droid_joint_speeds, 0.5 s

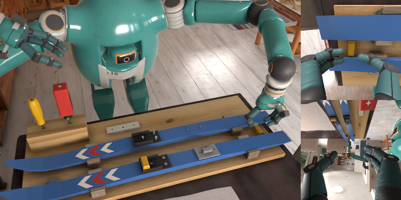R joints 73 70 14 110 121 -98 -111, 424 -208 367, 15 78 -61, -99 11 -11, 66, tips 0 -42 146, 12 41 147, -12 41 147. L joints 101 85 -79 86 -81 81 -69, 550 406 64, -1 0 -100, -5 -100 0, 29, tips 0 24 130, 12 -22 131, -12 -23 131. Torso joints 380. Base. Camera 1081 -134 740, -73 20 -65, 26 96 -1

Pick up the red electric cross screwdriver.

[0.56, 0.26, -0.85, 0.11, 0.05, 0.00, -0.07, 0.48, 0.000, 0.000, 0.000, 0.000, 0.000, 0.000, 0.000, 0.000, 0.000, 0.00, 0.00, 0.00, 0.00, 0.00, 0.00, 0.00, 0.77, 0.000, 0.000, 0.000, 0.000, 0.000, 0.000, 0.000, 0.000, 0.000, -0.001, 0.000, 0.000, 0.000]
